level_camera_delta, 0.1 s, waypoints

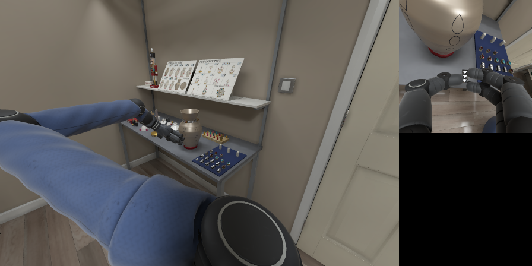R -123 428 872, 65 70 29, 65 -33 -68, 6, tips 0 -16 159, 15 13 160, -15 13 160. Base. Head -72 22. Camera 1284, 0 38 92, 100 0 0

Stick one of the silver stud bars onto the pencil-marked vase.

R454459551526502469494t500507496i500495498m500494497 B500500501 E505501
